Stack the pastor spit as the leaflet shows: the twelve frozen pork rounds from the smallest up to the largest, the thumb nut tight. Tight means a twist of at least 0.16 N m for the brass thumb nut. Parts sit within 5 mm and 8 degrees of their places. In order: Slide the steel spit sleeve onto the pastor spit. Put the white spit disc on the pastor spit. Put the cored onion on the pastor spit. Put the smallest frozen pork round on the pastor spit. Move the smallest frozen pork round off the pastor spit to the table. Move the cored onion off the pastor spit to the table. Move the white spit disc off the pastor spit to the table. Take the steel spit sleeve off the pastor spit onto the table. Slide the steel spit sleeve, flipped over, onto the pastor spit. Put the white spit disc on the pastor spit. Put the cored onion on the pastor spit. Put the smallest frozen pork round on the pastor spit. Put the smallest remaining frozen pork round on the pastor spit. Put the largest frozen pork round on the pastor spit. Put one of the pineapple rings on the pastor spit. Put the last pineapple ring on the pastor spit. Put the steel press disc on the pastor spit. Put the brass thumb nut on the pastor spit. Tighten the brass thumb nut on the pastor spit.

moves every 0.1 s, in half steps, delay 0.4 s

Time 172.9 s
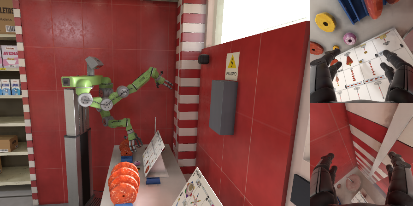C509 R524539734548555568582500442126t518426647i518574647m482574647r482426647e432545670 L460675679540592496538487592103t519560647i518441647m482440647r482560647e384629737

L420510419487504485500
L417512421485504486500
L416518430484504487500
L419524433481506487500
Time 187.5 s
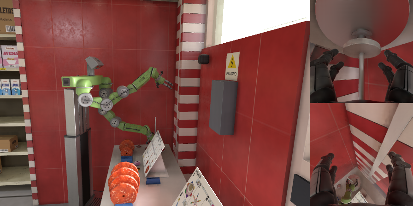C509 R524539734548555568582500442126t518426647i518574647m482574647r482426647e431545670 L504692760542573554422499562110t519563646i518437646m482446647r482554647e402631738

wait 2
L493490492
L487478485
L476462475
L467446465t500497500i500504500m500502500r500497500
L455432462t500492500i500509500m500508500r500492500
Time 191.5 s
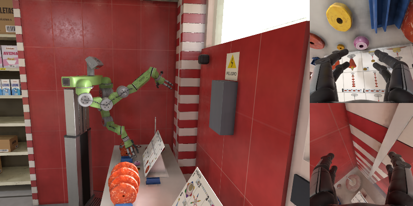C509 R524539734548555568582500442126t518426647i518574647m482574647r482426647e432545670 L457688672550587493515500599062t518539647i518461647m482462646r482539646e381630739

L510552497
L509540498
L506530498
L504524499t500497500i500503500m500503500r500497500
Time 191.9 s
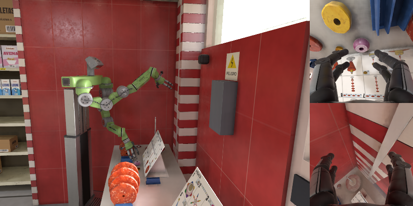C509 R524539734548555568582500442126t518426647i518574647m482574647r482426647e432545670 L459693672549587493515500599062t518539647i518461647m482462646r482539646e382631738

L502518499t500495500i500505500m500505500r500495500
L502512499t500495500i500505500
Lt500495500i500505500m500505500r500495500
Lt500495500i500505500m500505500r500495500
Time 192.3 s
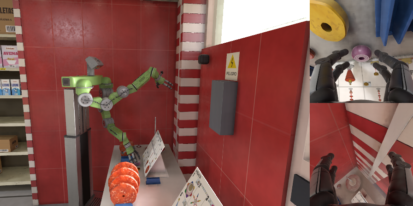C509 R524539734548555568582500442126t518426647i518574647m482574647r482426647e432545670 L461703672549587493515500599062t518539647i518461647m482462646r482539646e384633736

Lt500495500i500505500m500505500r500495500
Lt500495500i500505500m500505500r500495500
Lt500500499i500505500m500499500r500499500
L497500500500500500500t500501500i500505500r500501500
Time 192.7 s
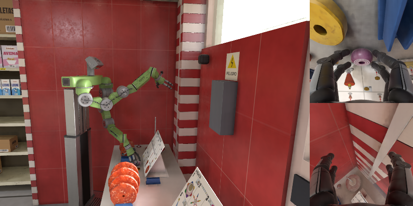C509 R524539734548555568582500442126t518426647i518574647m482574647r482426647e432545670 L462706671549587492515500599051t518533647i518466647m482466646r482534646e384633735

Lt500497499i500504499m500504499r500496499
Lt500492499i500509498m500510498r500490498
L498492501t500489498i500514497m500515497r500485497
L498480501t500490498i500514496
L499474498
L500476497
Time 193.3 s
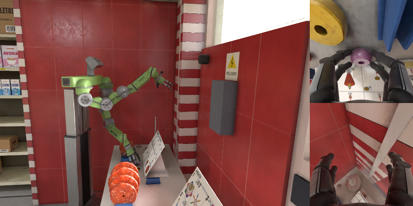C509 R524539734548555568582500442126t518426647i518574647m482574647r482426647e432545670 L462706671549587492515501599044t518530646i518470647m482468646r482531646e384633735

L499484498
Li500512497
hold
hold
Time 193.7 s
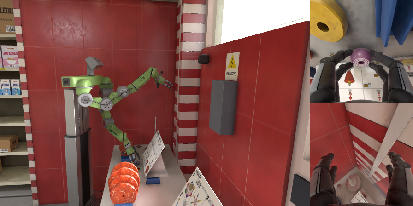C509 R524539734548555568582500442126t518426647i518574647m482574647r482426647e432545670 L462703672549587492515500599039t519527646i518472646m482471646r482528646e384633736

L503488500500498500500
L510474505500494503500
L523452515498484507500
L536434524498474513500e524488482
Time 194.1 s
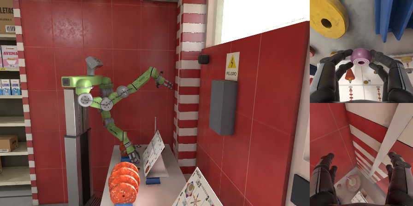C509 R524539734548555568582500442126t518426647i518574647m482574647r482426647e432545670 L462701672549587492515500599039t519527646i518472646m482471646r482528646e384632736

L546418532498470513500e533484477
L548410538499470514500
L548406541497470515500
L545408543498472513500
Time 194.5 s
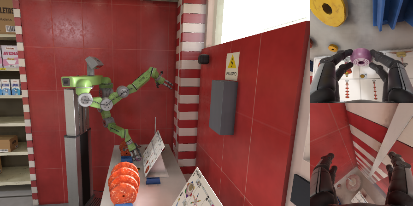C509 R524539734548555568582500442126t518426647i518574647m482574647r482426647e432545670 L465694674547588495507502600039t519527646i518472646m482471646r482528646e385631735

L543408547499474511500
L541408551499476511500
L538408554498478510500
L537410555498480507500
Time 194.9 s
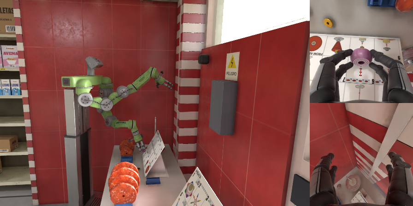C509 R524539734548555568582500442126t518426647i518574647m482574647r482426647e432545670 L475675683537593502485504599039t519527646i518472646m482471646r482528646e392626731

L535414559501482507500
L533414564501482504500
L530416566501484504500
L529418567501486502500
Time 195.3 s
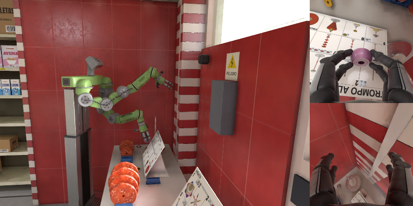C509 R524539734548555568582500442126t518426647i518574647m482574647r482426647e431545670 L483659692531595505471504595039t519527646i518472646m482471646r482528646e400619729

L527422572503488500500
L524426574504488499500
L521428580506490498500
L519430581507490496500
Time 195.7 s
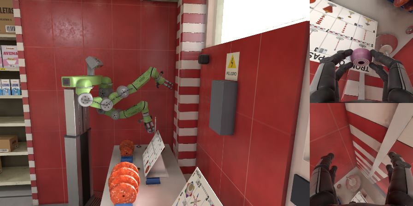C509 R524539734548555568582500442126t518426647i518574647m482574647r482426647e431545670 L491639708526596509458503591039t519527646i518472646m482471646r482528646e408609729

L518434585508490493500
L515440588509490492500e521484521
L512448590511490491500e520496520
L510456589512490490500
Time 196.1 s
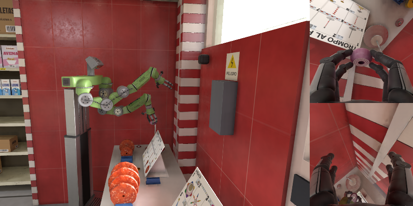C509 R524539734548555568582500442126t518426647i518574647m482574647r482426647e431545670 L496625722526596512451502587039t519527646i518472646m482471646r482528646e414600732

L507472581512492490500
L503486568509494489500
L501498547509496492500
L498500525506498495500
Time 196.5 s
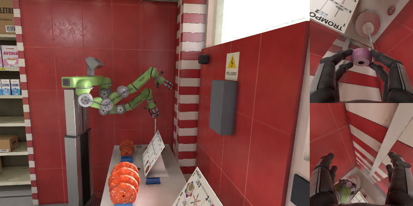C509 R524539734548555568582500442126t518426647i518574647m482574647r482426647e431545670 L501612744530593521444499583039t519527646i518472646m482471646r482528646e417596737

L497502508
hold
hold
hold
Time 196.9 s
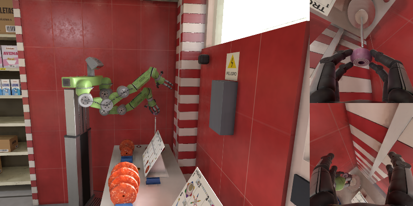C509 R524539734548555568582500442126t518426647i518574647m482574647r482426647e431545670 L502610758535590528441498581039t519527646i518472646m482471646r482528646e418599741

L496504498
L496510498
L496514498
L496514495
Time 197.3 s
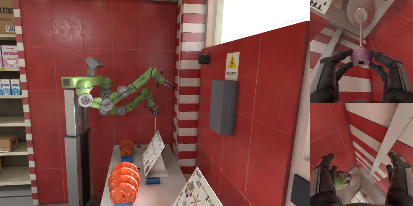C509 R524539734548555568582500442126t518426647i518574647m482574647r482426647e431545670 L502610758535589528441498581039t519527646i518472646m482471646r482528646e418600741

L496514495
L497514497
L497516500
L496516498
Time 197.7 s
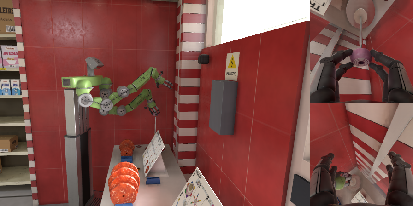C509 R524539734548555568582500442126t518426647i518574647m482574647r482426647e431545670 L502612758535589528441498581039t519527646i518472646m482471646r482528646e417602741

L496512498
L496508498
hold
hold
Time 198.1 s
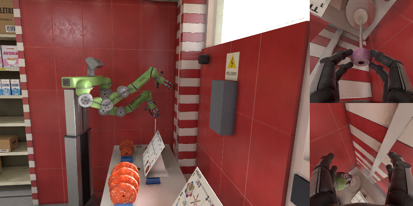C509 R524539734548555568582500442126t518426647i518574647m482574647r482426647e431545670 L502616758535589528441498581039t519527646i518472646m482471646r482528646e416604741

hold
L499502498
L499506498
L497512497
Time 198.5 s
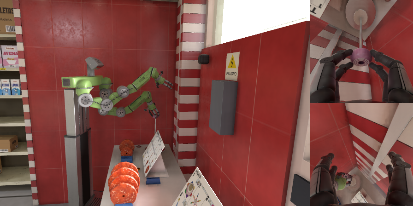C509 R524539734548555568582500442126t518426647i518574647m482574647r482426647e431545670 L502618758535589528441498581039t519527646i518472646m482471646r482528646e415605741

L496520498
L496528498
L496536498
L497552497
L499570498t499491497i501511497m501512497r501488497
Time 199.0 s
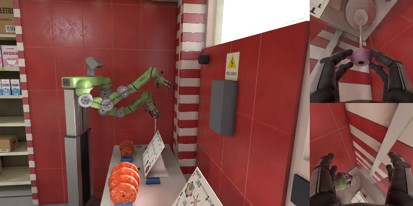C509 R524539734548555568582500442126t518426647i518574647m482574647r482426647e431545670 L502620758535589528441498581039t519527646i518472646m482471646r482528646e415606741

L496586498
L496594498
L496598498
L496598498
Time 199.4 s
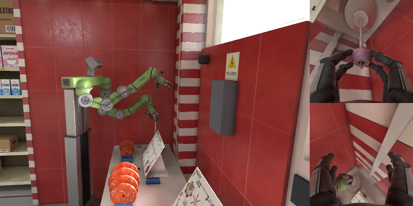C509 R524539734548555568582500442126t518426647i518574647m482574647r482426647e431545670 L502628758535589528441498581039t519527646i518472646m482471646r482528646e413611741

L497596497
L497598497
L497598500
L497596500
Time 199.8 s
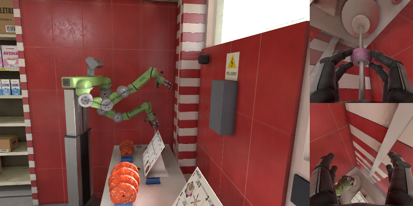C509 R524539734548555568582500442126t518426647i518574647m482574647r482426647e431545670 L502648758535589528441497581039t518527646i518472646m482471646r482528646e407619741

L497584497
L497572497
L497554497
L497538500t500493498i501509498m501509498r501491498
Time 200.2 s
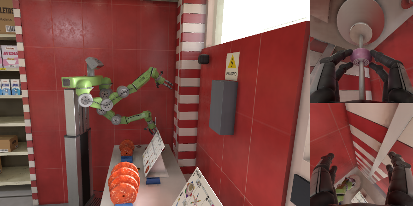C509 R524539734548555568582500442126t518426647i518574647m482574647r482426647e431545670 L502667758535589528441497581039t518527646i518472646m482471646r482528646e403626742

L499520498t500498500i500503500m500503500r500497500
L496510498t500501500i500499500m500499500r500501500
Lt500501500i500499500m500499500r500501500
Lt500502500i500498500m500499500r500502500
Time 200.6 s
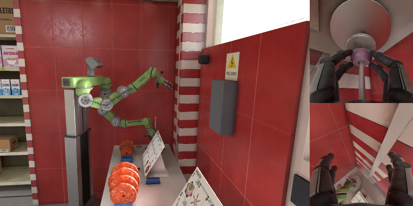C509 R524539734548555568582500442126t518426647i518574647m482574647r482426647e431545670 L502686758535589529441497581039t518527646i518472646m482471646r482528646e402629742

L499498498t500502500i500498500m500498500r500502500
Lt500506500i500494500m500494500r500506500
Lt500509500i500492500m500492500r500508500
Lt500506500i500494500m500495500r500506500
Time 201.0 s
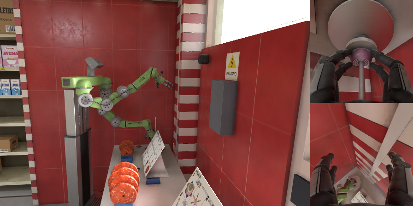C509 R524539734548555568582500442126t518426647i518574647m482574647r482426647e431545670 L502690758535589528441498581042t519529646i518471647m482470646r482530646e402630742

Li500497500r500502500
L496496498e504484499
L493488495e500484500
L489474491e493492498
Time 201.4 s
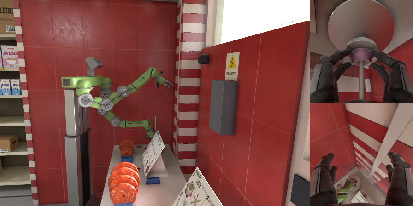C509 R524539734548555568582500442126t518426647i518574647m482574647r482426647e431545670 L502690758535589528441498581053t519535646i518465647m482465646r482535646e402630742

L479456484
L470436478t500503500i500497500m500497500r500503500
L456430467t500509500i500491500m500492500r500508500
L445428455t500514500i500486500m500486500r500514500
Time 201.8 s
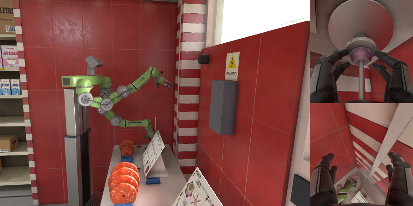C509 R524538734548555568582500442126t518426647i518574647m482574647r482426647e431545670 L501689758535589528441498581058t519537646i518463647m482463646r482537646e402628742

L433434444t500514500i500486500m500486500r500514500
L427442436m500490500r500510500
L424456430
L426468423
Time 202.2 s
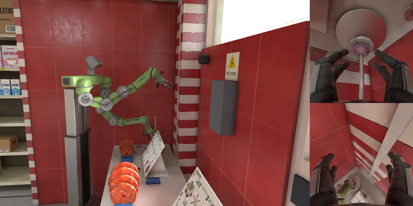C509 R524539734548555568582500442126t518426647i518574647m482574647r482426647e431545670 L495677753536589528441498581065t519541646i518460647m482460647r482540646e396627741

L430478418500506500500
L431484414500512500500i500499500
L434494414499516498500
L439500413497520497500
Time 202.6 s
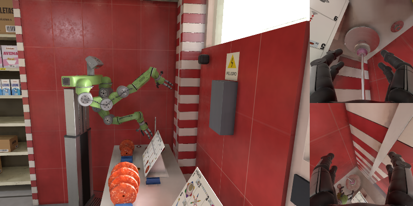C509 R524539734548555568582500442126t518426647i518574647m482574647r482426647e431545670 L481665740536589528441498581092t519554646i518446647m482446647r482554647e385625741

L446504409499524496500
L451508405499528496500
L454514403499530496500
L457516400498534494500
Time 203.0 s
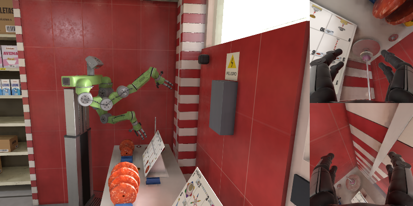C509 R524539734548555568582500442126t518426647i518574647m482574647r482426647e432545670 L467662723539588526447499585093t519555646i518446647m482446647r482554647e377623743

L464520399498536494500
L468522398499538493500
L475524400498538491500
L479526402496540493500
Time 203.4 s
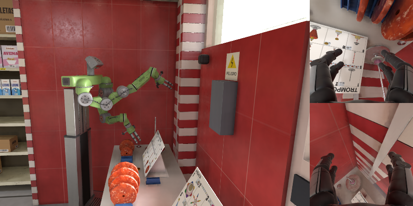C509 R524539734548555568582500442126t518426647i518574647m482574647r482426647e432545670 L457663703547586518465500594093t519555646i518445647m482446647r482554647e375623747

L483526404496540493500
L487526405498538491500
L493528406498538491500
L496530406498540494500
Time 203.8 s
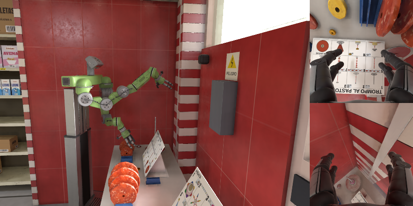C509 R524539734548555568582500442126t518426647i518574647m482574647r482426647e432545670 L451668682555584504490502600093t519555646i518445647m482446647r482554647e377625745

L501532407498540494500
L507532407498538491500
L510532407498538491500
L514534409498538491500
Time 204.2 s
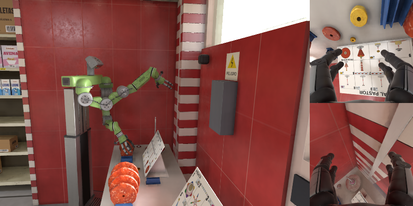C509 R524539734548555568582500442126t518426647i518574647m482574647r482426647e432545670 L449673661558580487518502598093t519555646i518445647m482446647r482554647e380628739

L516534420496534493500
L516530436498528494500
L512522458497518497500
L509514477499510498500
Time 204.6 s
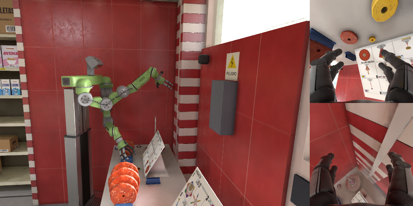C509 R524539734548555568582500442126t518426647i518574647m482574647r482426647e432545670 L450680641557577471544501590093t519555646i518445647m482446647r482554647e384630730

L502508490
hold
hold
hold
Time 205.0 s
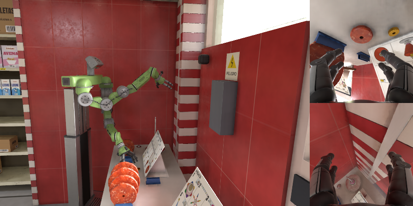C509 R524539733548555568582500442126t518426647i518574647m482574647r482426647e431545670 L454687627553575460560500580093t519555646i518445647m482446647r482554647e388630722

hold
hold
L500500500
hold
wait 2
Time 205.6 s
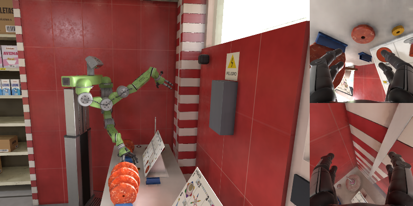C509 R524539734548555568582500442126t518426647i518574647m482574647r482426647e431545670 L454688626552574459562500579093t519555646i518445647m482446647r482554647e389630721

L502512499
L506526498
L509542498
L509552498499502498500
L510548497
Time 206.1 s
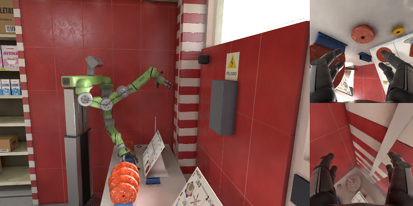C509 R524539733548555568582500442126t518426647i518574647m482574647r482426647e431545670 L454688626552574459562500579093t519555646i518445647m482446647r482554647e389630721

L508538493
L505528493
L505524496t500497500i500502500m500502500r500497500
L503518497t500491500i500508500m500508500r500491500
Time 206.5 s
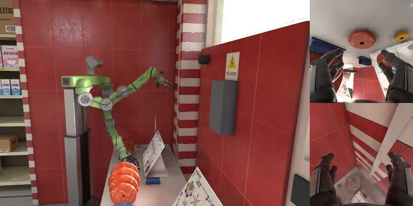C509 R524539733548555568582500442126t518426647i518574647m482574647r482426647e431545670 L456696625553574458562500578093t519555646i518445647m482446647r482554647e390631718

L503510497t500488500i500511500m500512500r500488500
Li500511500m500512500r500488500
L499500498t500502500i500511500m500510500r500495500
Lt500508500i500499500m500505500r500495500
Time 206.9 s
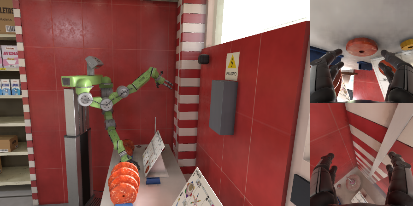C509 R524539733548555568582500442126t518426647i518574647m482574647r482426647e431545670 L458703624553574458563500578093t519555646i518445647m482446647r482554647e392631715

Lt500501500i500502500m500503500r500496500
Lt500493500i500510499m500509499r500488499
Lt500483499i500521497m500520496r500480496
Lt500484499i500524497m500520496r500480496
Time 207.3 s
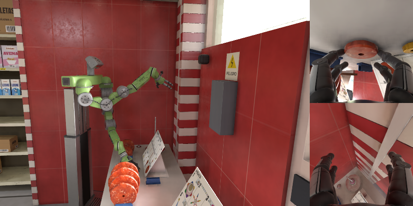C509 R524539733548555568582500442126t518426647i518574647m482574647r482426647e431545670 L459705624553574458563500578077t519546647i518454647m482459647r482541647e393631714

L498498501t500481498i500526496m500516496r500484496
L498490501t500481498i500527496m500509498r500491498
L500480500i500525497m500503500r500497500
L499472498500500500500t500484499i500522498m500498502r500502502
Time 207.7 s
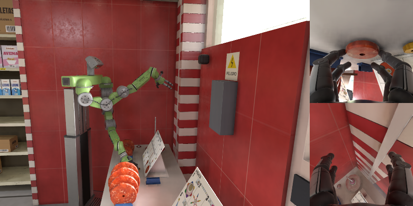C509 R524539733548555568582500442126t518426647i518574647m482574647r482426647e431545670 L459705624552574458563500578075t519547647i518456646m482470645r482530645e393631714

L497476500t500487499i500518498m500493502r500506502
L497484500t500490499i500515498m500491502r500509502
Lt500492500i500513499m500491502r500509502
hold
